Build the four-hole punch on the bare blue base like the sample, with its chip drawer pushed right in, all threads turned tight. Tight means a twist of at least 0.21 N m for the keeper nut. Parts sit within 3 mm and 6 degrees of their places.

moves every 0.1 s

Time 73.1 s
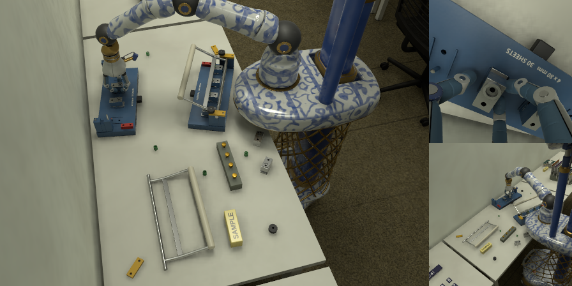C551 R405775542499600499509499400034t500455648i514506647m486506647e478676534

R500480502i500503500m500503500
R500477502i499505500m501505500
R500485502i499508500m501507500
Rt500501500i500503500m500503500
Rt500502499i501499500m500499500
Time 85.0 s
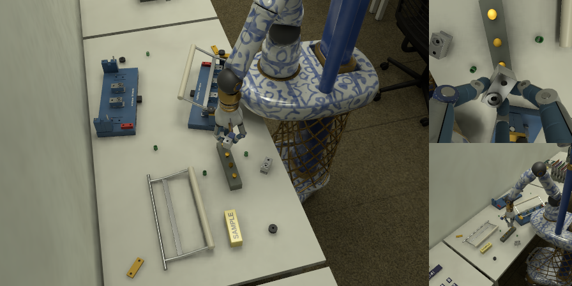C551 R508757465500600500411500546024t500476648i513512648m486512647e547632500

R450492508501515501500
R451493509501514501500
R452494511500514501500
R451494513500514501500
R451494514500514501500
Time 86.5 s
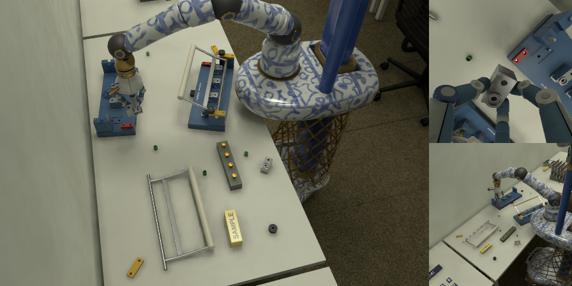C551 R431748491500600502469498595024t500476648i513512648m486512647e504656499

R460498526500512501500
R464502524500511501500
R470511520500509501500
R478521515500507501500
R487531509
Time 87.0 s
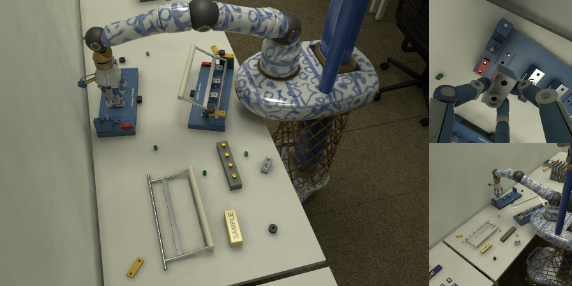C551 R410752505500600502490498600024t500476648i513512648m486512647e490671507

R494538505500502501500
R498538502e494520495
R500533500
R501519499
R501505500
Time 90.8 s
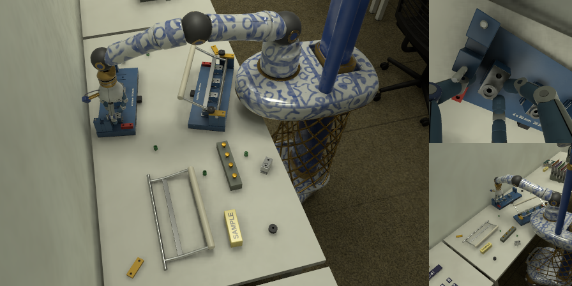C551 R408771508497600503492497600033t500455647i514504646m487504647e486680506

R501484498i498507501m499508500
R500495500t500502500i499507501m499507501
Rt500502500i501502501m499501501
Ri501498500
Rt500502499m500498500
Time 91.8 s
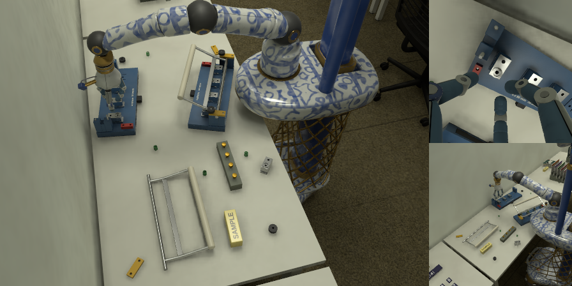C551 R410754506497600502491497600032t500459646i513508647m486508647e490672506

R519475481500495499500
R527488474500493499500
R534497469501492499500
R539502466501491499500
R541504467500490499500
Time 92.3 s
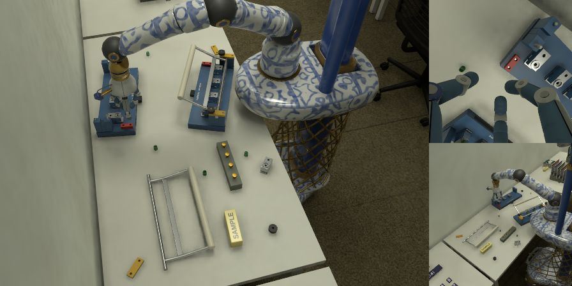C551 R427750490497600502476497597032t500459646i513508647m486508647e503659498

R542504469500490499500
R544505469500490499500e530484485
R545505470500490499500e530486487
R545504473500490499500
R547505475500490499500
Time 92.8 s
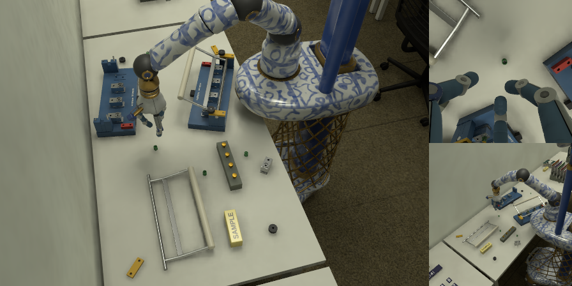C551 R452753473498600502458497590032t500459646i513508647m486508647e520650491

R547505477500490499500
R548505478500490499500
R550505480500490499500
R550505482500490499500
R550505484500489499500
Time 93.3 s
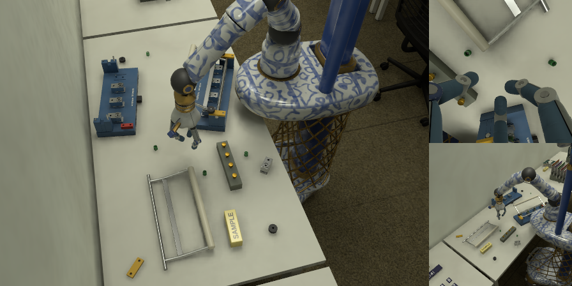C551 R479756462498600501440498580032t500459646i513508647m486508647e535642490

R550505486500489499500
R551505489500489499500
R553505490500489499500
R553506492500489499500
R552507494500488499500
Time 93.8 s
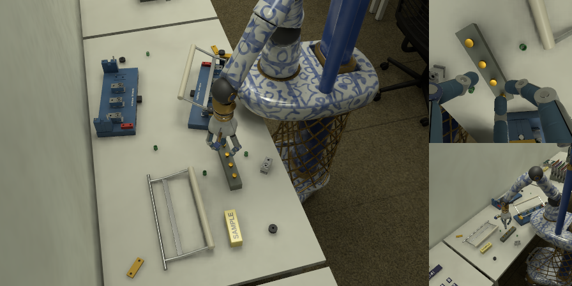C551 R508759456498600500424498565032t500459646i513508647m486508647e548637493

R552508497500488499500
R551509499500488499500
R549513501500489499500
R544517502500490499500
R536521502500491499500
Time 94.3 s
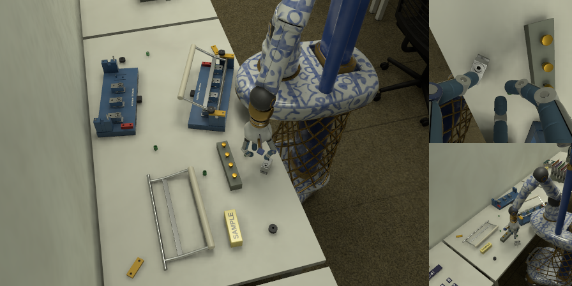C551 R533766455499600500413499549032t500459646i513508647m486508647e558635493

R525523502500494499500
R515518502500496499500
R506508501
hold
hold
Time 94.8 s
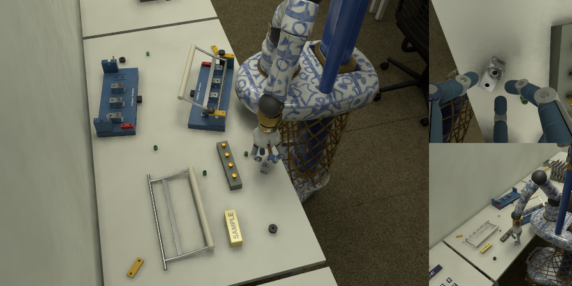C551 R540773456500600500410500543032t500459646i513508647m486508647e559638489

R499513499
R499524497500501500500
R500523497
R501516498
R501507500
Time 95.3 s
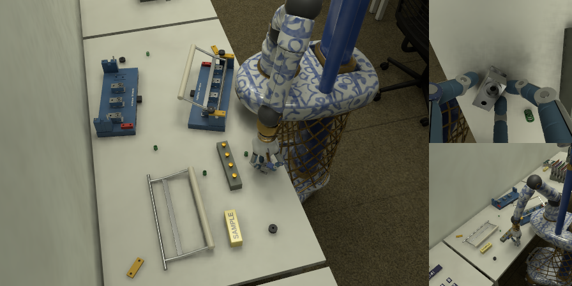C551 R540783455500600501410500544032t500459646i513508647m486508647e557645482

R500502500
hold
hold
Rt500514501
hold
Rt500515501
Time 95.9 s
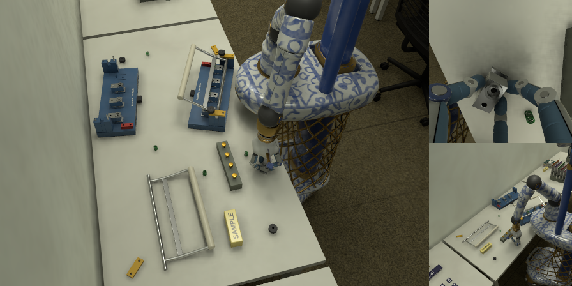C551 R540783455500600500410500544026t500469648i513508647m487508647e556645482

Rt500517498
Rt500518497
Rt500520495i500496499m500496499
Rt500523491i501492498m501492498
Rt500525488i501487497m501487497
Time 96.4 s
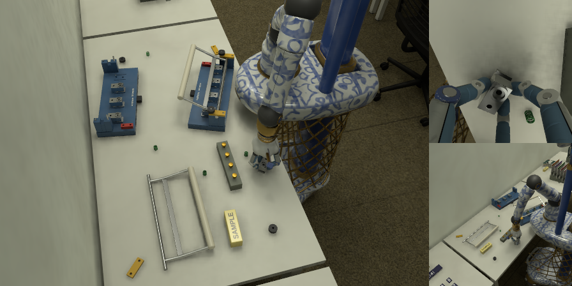C551 R540783455500600500410500544025t500477649i514513647m487513647e556645482

Ri499484496m502483496
Rt500523488i497483495m504482495
hold
hold
R500495500
R500489500
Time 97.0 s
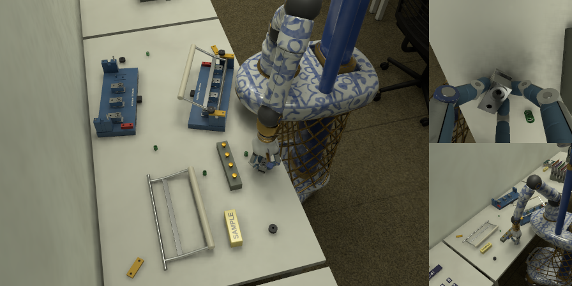C551 R540782455500600500410500544024t500476648i514512647m487512647e556644482

R500485500
R501484501
R500490500
hold
hold
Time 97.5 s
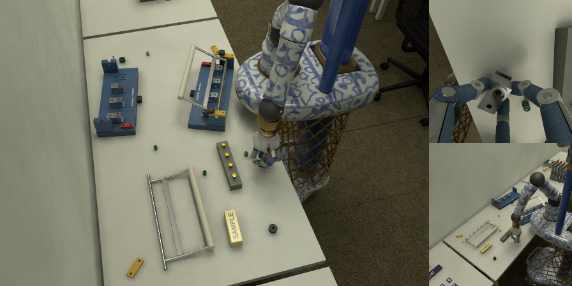C551 R540777455500600500410500544024t500476648i514512647m487512647e558641486

R500499500
R497497500500499500500
R480487500500492500500
R462478500500484500500
R453477502500482500500e478491513
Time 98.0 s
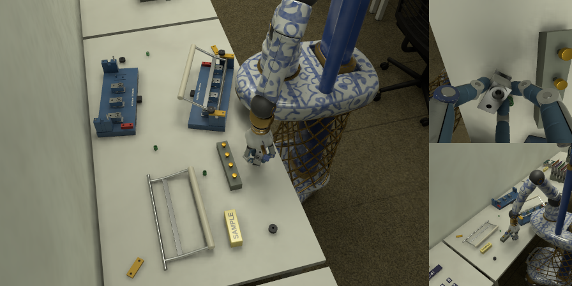C551 R532772455500600500405500532024t500476648i514512647m487512647e554638489

R452480503500481500500e477494511
R450485506500481500500e474497510
R448489508500481500500
R449492510500481501500
R449494513500481501500
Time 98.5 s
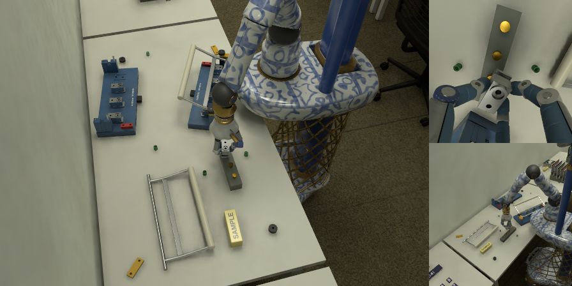C551 R504764459500600500400500496024t500476648i514512647m487512647e539637495

R450495516500481501500
R449494519500481501500
R452495520500482500500
R452495522500482500500
R453495525500483501500
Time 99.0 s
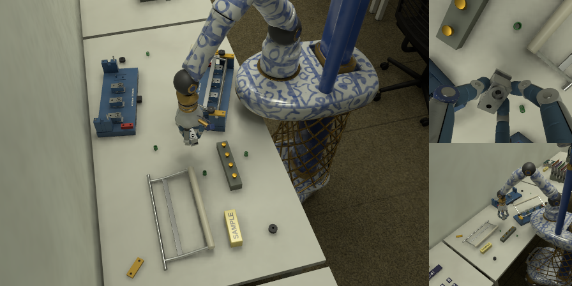C551 R476762469500600500408500461024t500476648i514512647m487512647e523640501

R455495527500483501500
R455495529500483501500
R457495531500483501500
R458495533500483501500
R459494534500484501500
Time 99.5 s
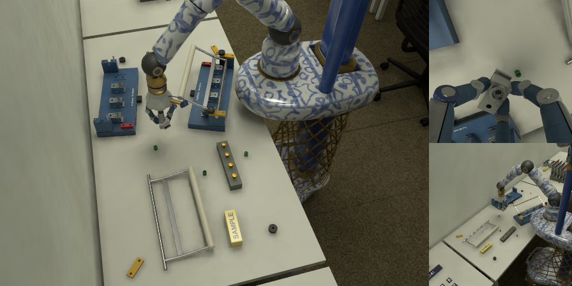C551 R454760484499600500423500436024t500476648i514512647m487512647e509644511

R461495536500484500500
R463495537500484501500
R465496539501484501500
R466495540501484501500
R468495541500485501500
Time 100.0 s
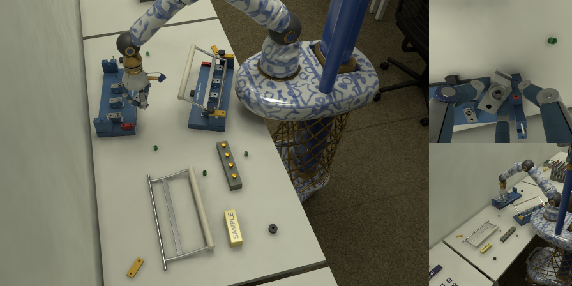C551 R431757508499600500449500414024t500476648i514512647m487512647e498650524

R469495543500485501500
R471495545500485501500
R472496545500485501500
R475496546501485501500
R477495547501485501500
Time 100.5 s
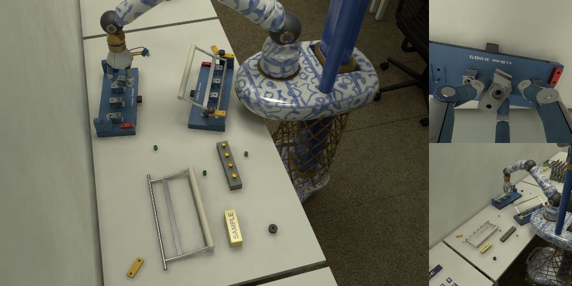C551 R415755533499600500476499403024t500476648i514512647m487512647e489657538

R478495548501486501500
R480497549500486500500
R483502545500487500500
R486507540501488501500
R490516529501491501500
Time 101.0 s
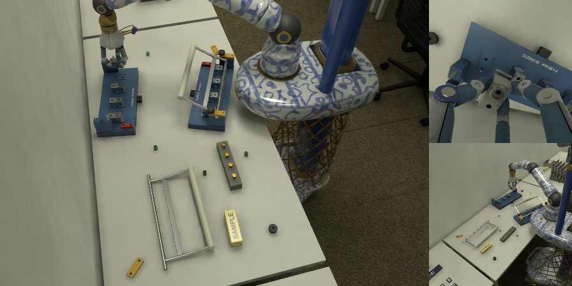C551 R405756558499600500502500400024t500476648i514512647m487512647e483669552

R494525520500495501500
R497532511500498501500
R499532504
R500520500
hold
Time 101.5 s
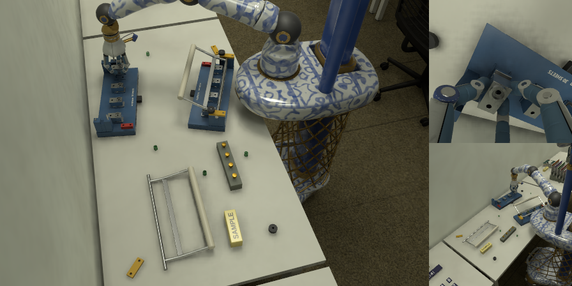C551 R403771564499600500507500400024t500476648i514512647m487512647e480679555

hold
hold
R500501500500499500500
R500504499
R500505499
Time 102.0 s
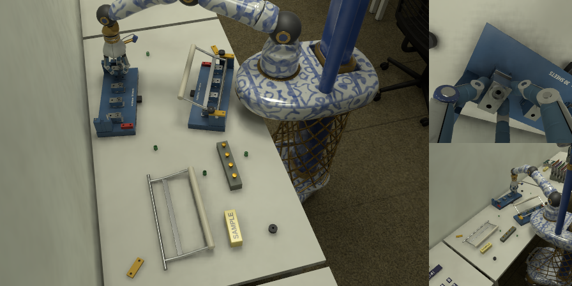C551 R403772564499600500508500400024t500476648i514512647m487512647e480680555

R500504499
R500504500
R500503500
R500503500
hold
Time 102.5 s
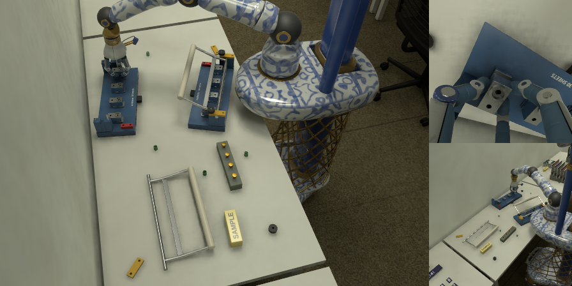C551 R403774563498600500508500400024t500476648i514512647m487512647e479681555

R500500500
hold
hold
hold
R500504500
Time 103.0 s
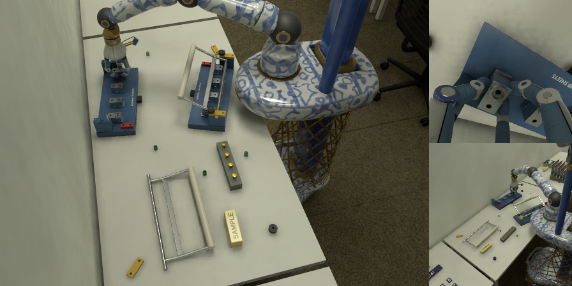C551 R403774563499600500508500400024t500476648i514512647m487512647e479681555

R500508500
R500506500
hold
hold
Rt500502499i500498500m500498500
Rt500499500i499500500m501500500
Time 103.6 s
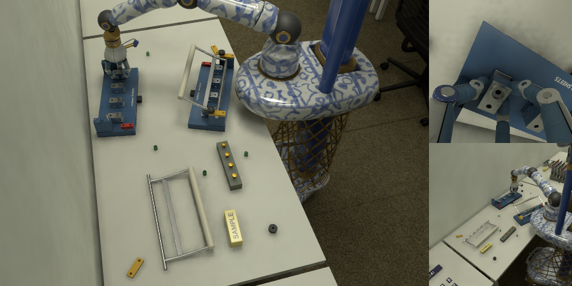C551 R403776563498600500508500400025t500475648i514512647m487513648e479682555

Ri501500500m499500500
Rt500500499i502500500m498500500
Rt500499500i503500500m497500500
Rt500498500i503501500m496501500
Rt500493499i510503499m488503499
Rt500490499i515505499m483505499
R500500500t500494499i511503500m487503499
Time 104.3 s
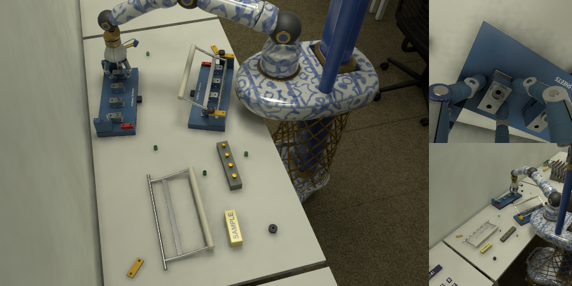C551 R403776563498600500508500400043t500467648i523515647m477516647e479682555

Rt500499499m494501500
Rt500502499
Rm501499500
R500495500t500501500
R500487500
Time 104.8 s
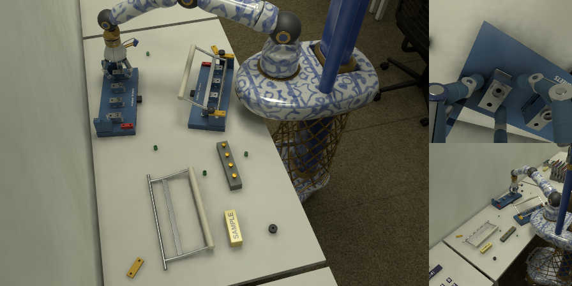C551 R403775563498600500508500400051t500466647i529517647m471517647e479682555

R501482500
R501480500i500499500
R500484500
hold
hold
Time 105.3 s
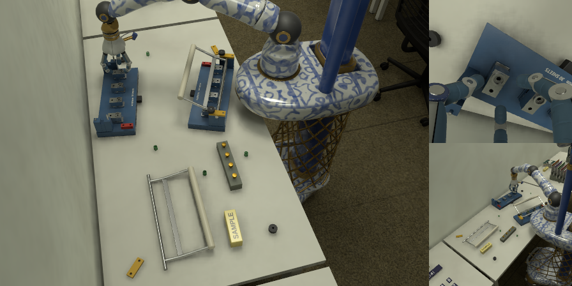C551 R403768563498600500508500400050t500467647i529516647m471517647e481677555

R500500500
hold
R500488501t500505500i495497500m504497500
R501468503500501500500
R505459508500504500500t500505500i495497500m504497500
R509465516500508500500t500505500i496498500m504498500
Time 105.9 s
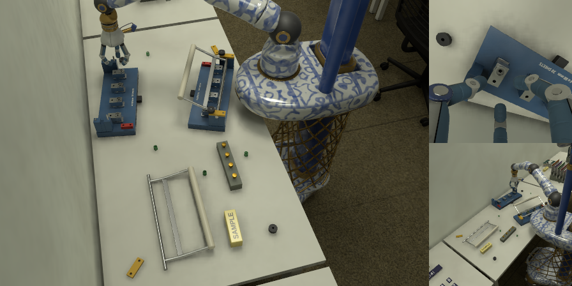C551 R404757565498600500505500400041t500471647i524514647m475514647e483671555

R513479526500513499500t500506498i492496497m508496497
R516492535500518499500t500502500i498499500m502499500
R519504540500520499500e508491511
R520514542500521499500e506496513
R520521542500521499500
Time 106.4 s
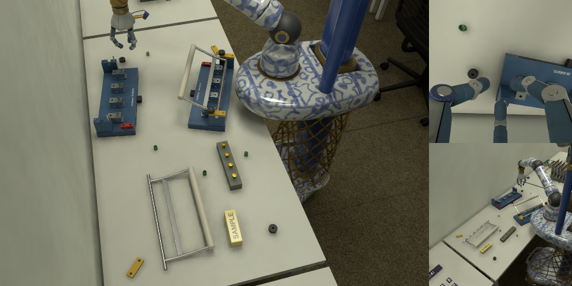C551 R413754584499600500472500404033t500475647i521512647m478512646e488665562

R520527542500521499500
R518528538500520500500
R517528534500518500500
R514528529500514500500
R511528523501511500500
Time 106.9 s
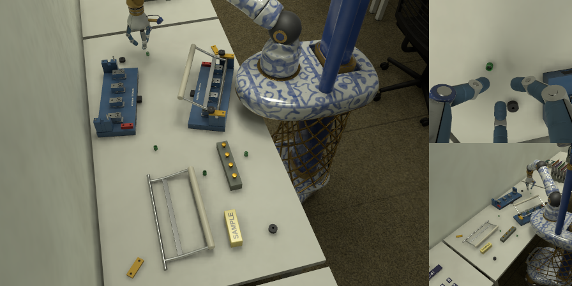C551 R423770604500600500440500420034t500475647i521512647m478512647e489671572

R507521513501507500500
R503510505
R500501501500500500500
hold
hold
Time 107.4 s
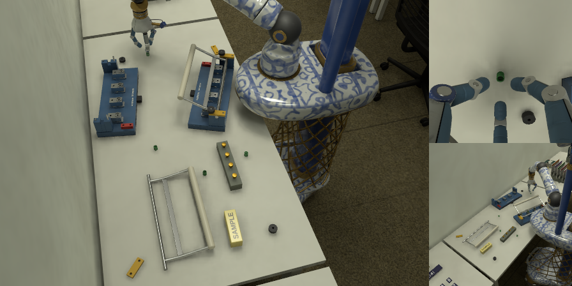C551 R425775608500600500436500424034t500475647i521512647m478512647e488674574

R501511499
R503521499
R502521499
R501515500
R500508500
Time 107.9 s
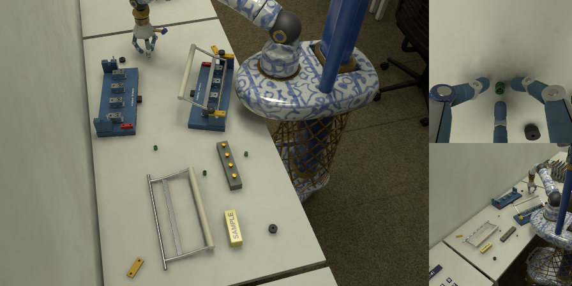C551 R426784608500600500436500423034t500475647i521512647m478513647e487678575

hold
hold
hold
Rt500505500i495497500m504498500
hold
Rt500505500i495497500m504498500
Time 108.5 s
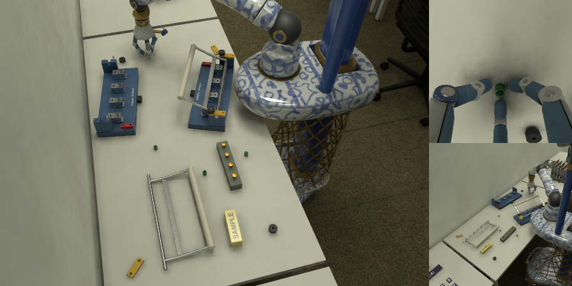C551 R426784608500600500436500423026t500479647i517510647m481511647e487678575

Rt500505500i495497500m504497500
Rt500505500i495497500m504497500
Rt500505500i495497500m504497500
Rt500505500i495497499m505498500
Rt500505500i495497499m505498500
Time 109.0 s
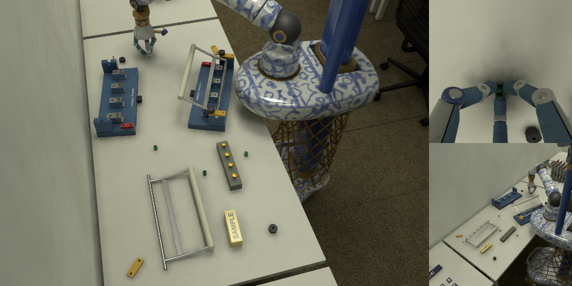C551 R426784608500600500436500423012t500486647i511506647m486508647e487678575

Rt500505500i495497500m505498500
Rt500502499i497498498m503498498
Rt500505497i493496496m507496496
Rt500508495i489494492m511493493
R500497500i489494493
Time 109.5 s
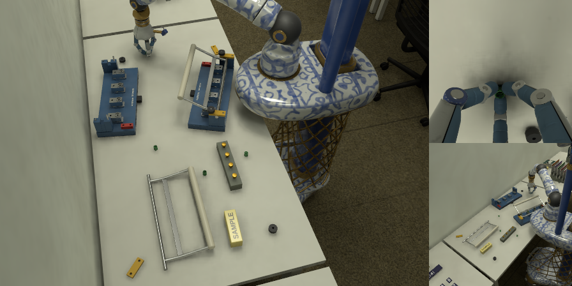C551 R426784608500600500436500423009t500488646i509505646m488507647e487678575

R500492500
R501487500
R501485500
R500488500
hold
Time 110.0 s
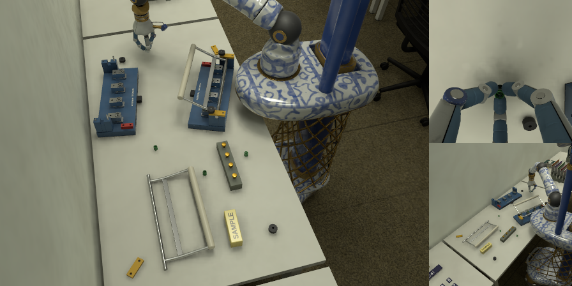C551 R426778608500600500436500423009t500488646i509505646m488507646e488674574

hold
hold
R492491481500497503500
R483482462500494507500
R481478455500492508500
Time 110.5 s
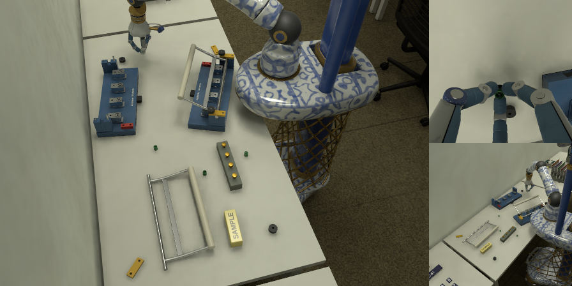C551 R421773597493600500441496420009t500488646i509505646m488506646e488669570

R481478455500492508500
R481479456500492508500
R481480456500492508500
R481484458501493508500
R483491463501494507500
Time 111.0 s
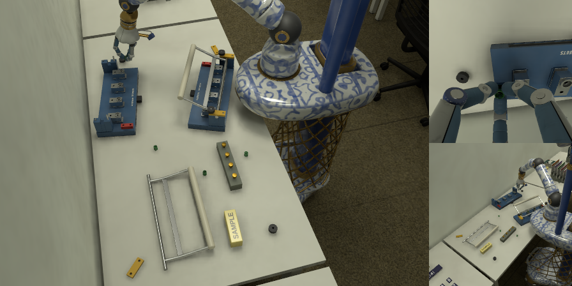C551 R410763573478598500454489412009t500488646i509505646m488506646e491659559

R486499468500495506500
R490504477500496504500
R495504488500497502500
R498502496500499501500
Rt500508496i491494495m511495494
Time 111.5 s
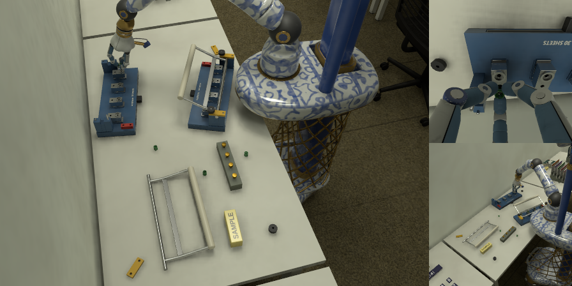C551 R406764565473596499459487409009t500488646i509505646m488506646e490659555

hold
hold
hold
R500505501
R500510502
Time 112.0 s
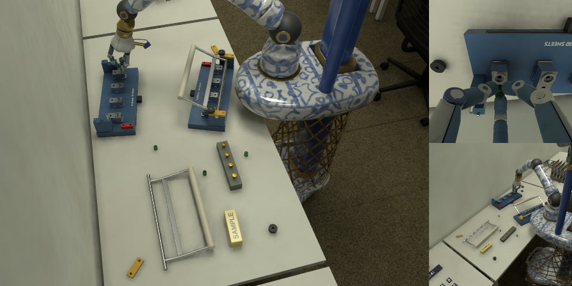C551 R406766565473596499459487410009t500488646i510505646m488507646e489659555

R500510502
R500508501
R500506500
R501504500
R502502500
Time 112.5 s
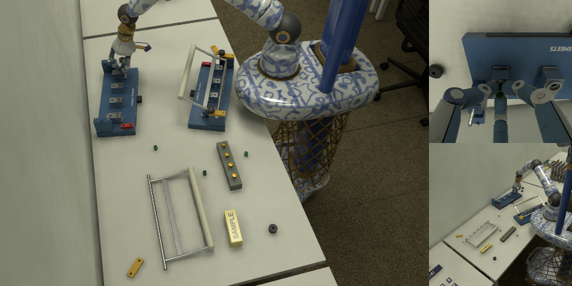C551 R406770565473596499459487410009t500488646i510505646m488507646e488662556

R502501500
R501500500500500496500
R500500500500500490500i489495494m509493494
R498501500501500487500
R496500500501500485500
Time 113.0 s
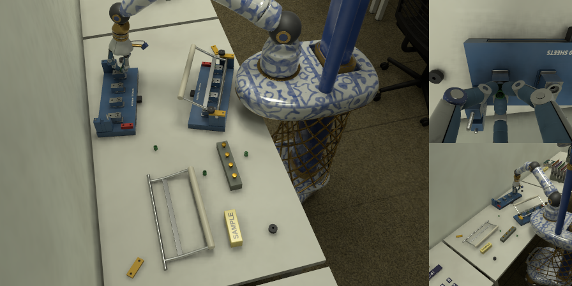C551 R406770565488599499458494410009t500488646i509506646m488507646e485667554

R496500499501500487500
R497501500501500490500
R498500500501500495500
hold
hold
